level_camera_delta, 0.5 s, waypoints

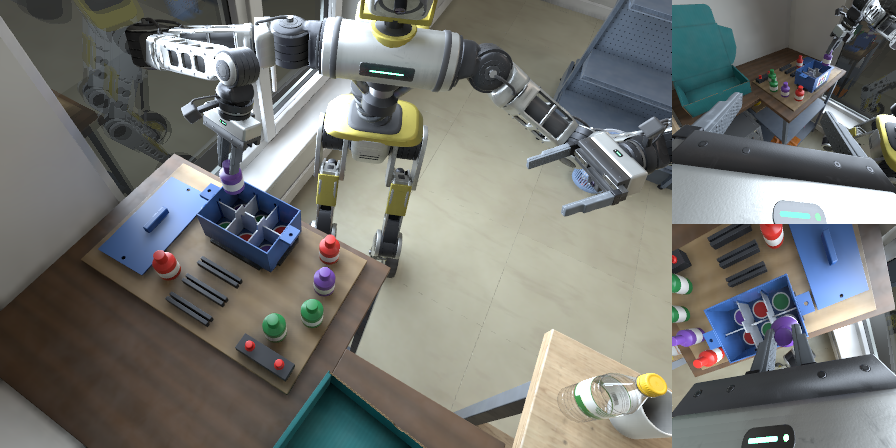R -191 639 542, -20 94 -26, -78 0 62, 23. L 400 517 419, -93 32 -20, -15 17 97, 110. Base. Camera 837, 4 85 53, 100 -5 0

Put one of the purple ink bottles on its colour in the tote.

R501540501500500500490 L500500500
